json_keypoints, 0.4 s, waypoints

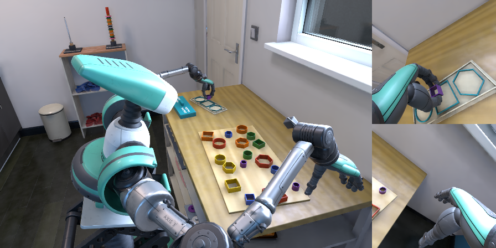R 591 -349 194, 0 0 -100, 100 -1 0, 96, tips 15 -12 123, 21 106 124, 4 106 125, -13 107 122, -28 104 102. L 587 622 62, 1 -1 -100, -95 -30 -1, 22, tips 15 -27 124, 24 -63 125, 6 -65 125, -10 -40 64, -21 -39 58. Base. Camera 115 -746 696, 20 84 -50, 97 -25 -5
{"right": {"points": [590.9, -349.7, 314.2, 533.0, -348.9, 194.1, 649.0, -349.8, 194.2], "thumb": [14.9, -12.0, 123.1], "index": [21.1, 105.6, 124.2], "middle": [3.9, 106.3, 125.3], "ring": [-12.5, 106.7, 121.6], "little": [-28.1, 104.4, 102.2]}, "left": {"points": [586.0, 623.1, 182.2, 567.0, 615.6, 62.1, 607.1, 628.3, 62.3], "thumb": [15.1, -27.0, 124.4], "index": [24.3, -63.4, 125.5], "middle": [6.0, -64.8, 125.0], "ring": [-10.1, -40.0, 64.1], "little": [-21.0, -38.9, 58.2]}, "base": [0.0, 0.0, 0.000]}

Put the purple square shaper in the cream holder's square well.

{"right": {"points": [591.3, -349.8, 313.7, 533.3, -349.0, 193.7, 649.3, -349.9, 193.7]}, "left": {"points": [584.6, 628.6, 162.8, 571.8, 621.1, 43.0, 597.0, 630.6, 42.7], "thumb": [15.3, -30.0, 123.7], "index": [24.0, -61.7, 125.0], "middle": [6.0, -63.8, 124.6], "ring": [-10.1, -40.1, 64.3], "little": [-21.0, -38.9, 58.6]}}
